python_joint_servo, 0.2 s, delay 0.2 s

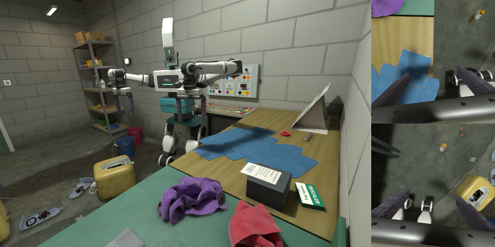R joints 107 37 -96 101 -76 92 -116, 450 -150 169, 0 0 -100, 0 -100 0, 128. L joints 122 64 -115 98 104 -92 32, 450 370 169, 0 0 -100, 0 -100 0, 128. Torso joints 333. Base. Camera 1167 796 437, -80 -51 -32, -52 85 -6
right.servo_j([1.873, 0.640, -1.676, 1.761, -1.321, 1.600, -2.026])
right.gripper.move(0.128)
left.servo_j([2.123, 1.116, -2.000, 1.714, 1.813, -1.608, 0.552])
left.gripper.move(0.128)
torso.move(0.333)
base.move(0.000, 0.000, 0.000)

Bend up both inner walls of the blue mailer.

right.servo_j([1.872, 0.634, -1.675, 1.757, -1.320, 1.601, -2.025])
left.servo_j([2.122, 1.116, -2.000, 1.712, 1.814, -1.609, 0.550])
base.move(0.018, 0.000, 0.092)
